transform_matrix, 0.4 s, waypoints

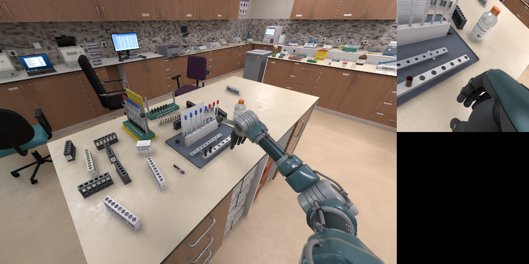R 578 -483 149, 7 11 -99, 69 -73 -3, 26, tips 15 26 125, 21 68 125, 4 68 125, -13 68 122, -28 70 109. Base. Head -29 35. Camera 130 -49 656, 71 -39 -58, -48 -88 0
matrix: 0.724 0.686 0.069 0.578 0.678 -0.726 0.112 -0.483 0.127 -0.034 -0.991 0.149; gripper: 0.026; thumb: 0.015 0.026 0.125; index: 0.021 0.068 0.125; middle: 0.004 0.068 0.125; ring: -0.013 0.068 0.122; little: -0.028 0.070 0.109
base: 0.000 0.000 0.000
head: -0.499 0.619

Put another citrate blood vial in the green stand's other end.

matrix: 0.469 0.878 0.099 0.691 0.857 -0.479 0.191 -0.436 0.215 -0.005 -0.977 0.079; ring: -0.013 0.069 0.122; little: -0.028 0.071 0.109
head: -0.497 0.617
